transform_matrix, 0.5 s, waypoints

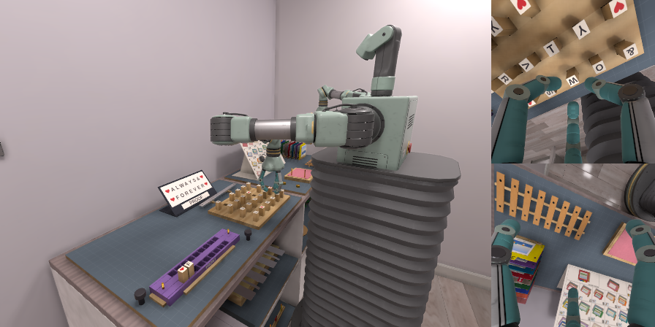R 471 -643 279, 0 0 -100, 0 100 0, 142, tips 0 -82 147, 71 41 147, -71 41 147. L 375 98 107, 0 1 -100, 14 -99 -1, 37, tips 0 26 146, 23 -13 146, -23 -13 147. Base. Camera -131 872 492, 62 -73 -28, -77 -64 -2
right matrix: -1.000 0.002 0.000 0.471 0.002 1.000 0.000 -0.643 0.000 0.000 -1.000 0.279; gripper: 0.142; thumb: 0.000 -0.082 0.147; index: 0.071 0.041 0.147; middle: -0.071 0.041 0.147
left matrix: 0.990 0.138 -0.002 0.375 0.138 -0.990 0.010 0.098 -0.001 -0.010 -1.000 0.107; gripper: 0.037; thumb: 0.000 0.026 0.146; index: 0.023 -0.013 0.146; middle: -0.023 -0.013 0.147
base: 0.000 0.000 0.000

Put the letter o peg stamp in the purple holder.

right matrix: -1.000 0.002 0.001 0.471 0.002 1.000 0.000 -0.643 -0.001 0.000 -1.000 0.279
left matrix: 0.990 0.138 -0.001 0.379 0.138 -0.990 0.004 0.051 0.000 -0.004 -1.000 0.084; thumb: 0.000 0.025 0.146; middle: -0.024 -0.013 0.146
